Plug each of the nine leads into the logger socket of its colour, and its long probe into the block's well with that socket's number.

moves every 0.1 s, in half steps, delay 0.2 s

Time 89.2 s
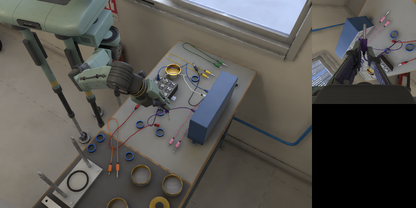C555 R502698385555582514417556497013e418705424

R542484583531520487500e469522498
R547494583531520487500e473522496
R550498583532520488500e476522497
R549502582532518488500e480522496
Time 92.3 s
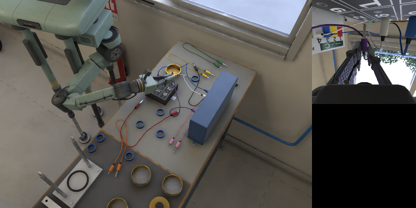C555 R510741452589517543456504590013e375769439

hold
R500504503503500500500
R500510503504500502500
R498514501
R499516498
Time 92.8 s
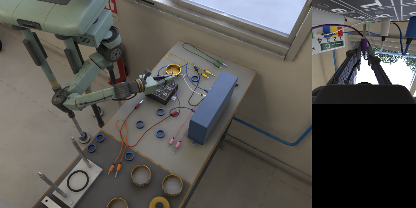C555 R510742452589517543456504590013e375769439

R500522500
R500524500
R500514500
R500508500
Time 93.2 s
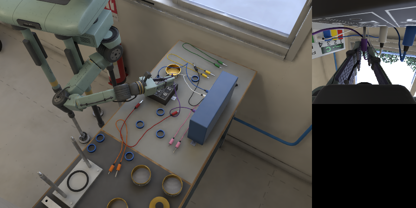C555 R510746452589517543456502590013e374772441

hold
hold
R500514500500500503500
R500526500498500504500
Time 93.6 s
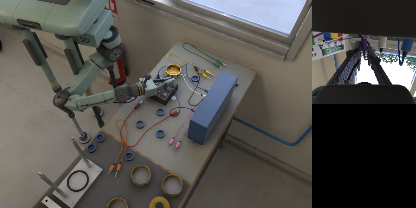C555 R510747452589516543456503590013e374773441

R500530500497500505500
R500534500e501510504
R500526500e503508503
Re500500500
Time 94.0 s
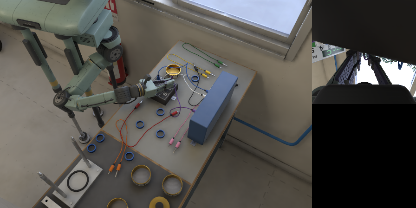C555 R510750452589517542457503590013e374775443

R500508500500498503500
R500500500501498502500
R500498500
hold
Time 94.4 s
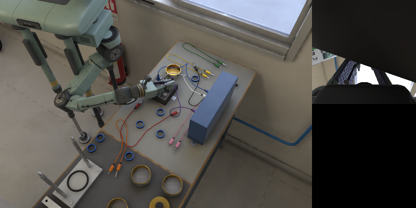C555 R510751452589517543456503590013e374777443

hold
R500498500500500500510
R500498500502500499508
hold
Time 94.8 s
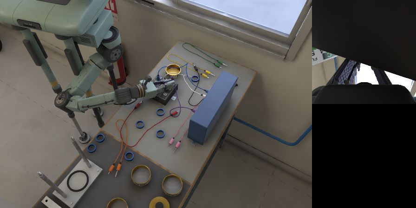C555 R510751452589518543456502590013e375777443

R500500500500500500500
R492492497e500504503
R478476490e501516507
R473460486497500505500e493478495
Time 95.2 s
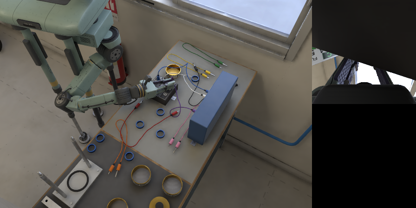C555 R510751452589517543456502590021e375777443

R481452490490500519500e485412470
R488448495485500529500
R490450495485500531500
R491454487485500531500
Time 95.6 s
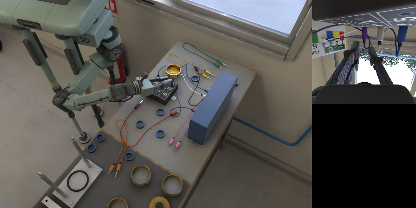C555 R505742449587528542456503590021e373762438

R493458477483500533500
R498468467483498533500
R504482455485498531500
R504492462488500523500
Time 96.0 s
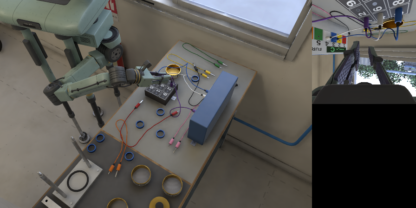C555 R503732446577553537455503589021e377737433

R503498482493500511500e522490486
Re520528483
R500502494498500504494e521530482
R503506476492500515500
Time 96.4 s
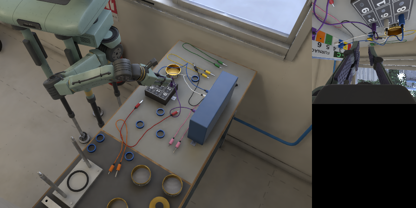C555 R504730440568565533454503589021e382730430

R506510458486500527500
R507510447483500533500
R508510448483500533500
R508510448483500533500
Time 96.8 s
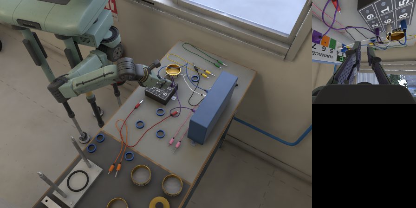C555 R504731434560574529454502589015e388728427

R507510447483500533500
R507514449483500533500
R505520451482500534500e555444503
R505528456482500534500e557456502
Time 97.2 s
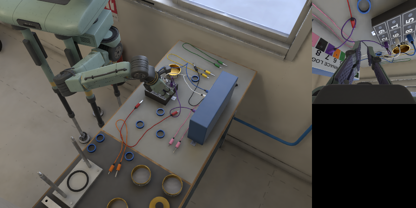C555 R506734423540590520453501588015e400715425

R503536466483500533500e556482495
R502546477483500533500e555498490
R500552487483500530500e546498492
R499558496488498520500
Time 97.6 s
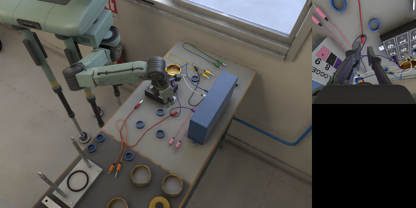C555 R507739414516598508452500588015e413707424

R499556498495500510500
R500534500497500503500
hold
hold
